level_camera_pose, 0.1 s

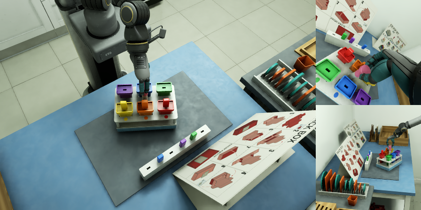R -33 583 406, 0 100 1, 9 1 -100, 25, tips 13 20 104, 16 58 105, 3 58 105. Base. Camera 785, 1 87 50, 100 -2 0
R492646352500600501509501400025t500500500i500500500m500500500 B500500500

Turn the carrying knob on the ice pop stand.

R492644352500600501509501400010t503534485i500477491m501489495
